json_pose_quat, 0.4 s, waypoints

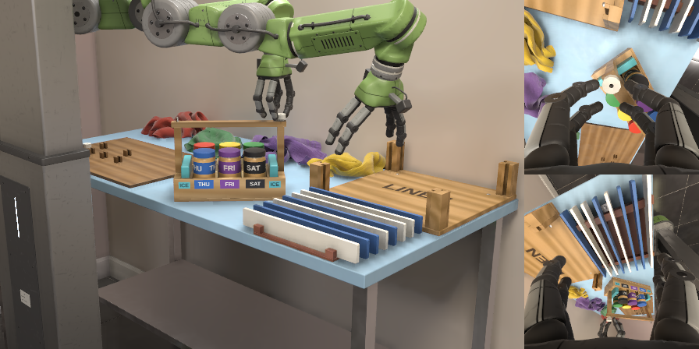R 290 -607 223, 11 33 -94, -95 31 0, 126, tips 18 -74 147, 18 74 147, -18 74 147, -18 -74 147. L 429 -220 210, 0 0 -100, -98 -19 0, 35, tips 19 25 147, 18 -25 147, -18 -21 145, -18 21 145. Base. Camera -818 -1402 532, 69 67 -27, 70 -71 0
{"right": {"position": [0.290, -0.607, 0.223], "rotation": [0.143, -0.578, 0.797, 0.105], "gripper": 0.126, "thumb": [0.018, -0.074, 0.147], "index": [0.018, 0.074, 0.147], "middle": [-0.018, 0.074, 0.147], "ring": [-0.018, -0.074, 0.147]}, "left": {"position": [0.429, -0.220, 0.210], "rotation": [0.000, -0.773, 0.635, -0.001], "gripper": 0.035, "thumb": [0.019, 0.025, 0.147], "index": [0.018, -0.025, 0.147], "middle": [-0.018, -0.021, 0.145], "ring": [-0.018, 0.021, 0.145]}, "base": [0.000, 0.000, 0.000]}

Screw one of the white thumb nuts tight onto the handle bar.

{"left": {"position": [0.425, -0.221, 0.210], "rotation": [0.001, -0.833, 0.553, 0.001], "gripper": 0.036, "thumb": [0.018, 0.026, 0.147], "index": [0.018, -0.026, 0.147], "middle": [-0.018, -0.026, 0.147], "ring": [-0.018, 0.026, 0.147]}}
